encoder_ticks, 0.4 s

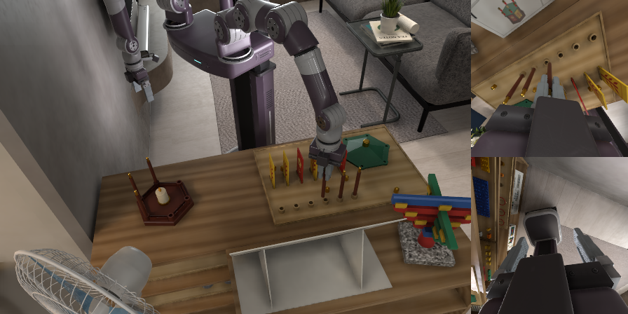R joints -13 27 29 122 1 1 13, 329 -117 170, 0 -1 -100, 0 -100 1, 94. L joints 82 58 11 74 1 36 -62, 135 685 148, 0 1 -100, 35 -94 -1, 11. Torso joints 781. Base. Camera 769 1152 996, -40 -60 -70, -77 63 -10
1895,2358,2382,3436,2057,2056,2192,94,2984,2710,2168,2890,2055,2460,1342,11,781,0,0,2048

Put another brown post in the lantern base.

1894,2357,2382,3436,2054,2057,2196,94,2885,2559,2230,3065,2049,2382,1439,0,781,0,0,2048
